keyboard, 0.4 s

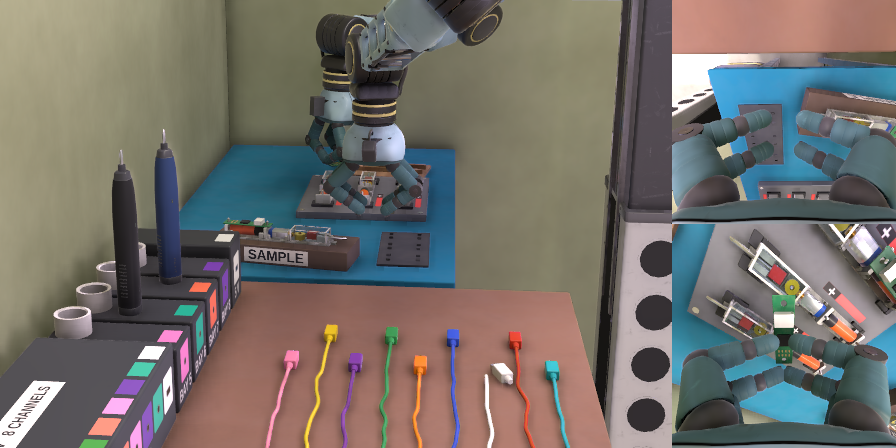R -1 470 1818, -5 100 -3, 53 0 -85, 7, tips 19 -12 109, 19 12 109, -19 6 108, -19 -6 108. L 51 452 1477, 0 100 0, -99 0 12, 20, tips 18 18 109, 19 -19 109, -19 -18 109, -19 18 109. Base. Camera 526, 0 30 95, 100 0 0

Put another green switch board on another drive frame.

R> a14 f9 s50 q37 x7 L> x1
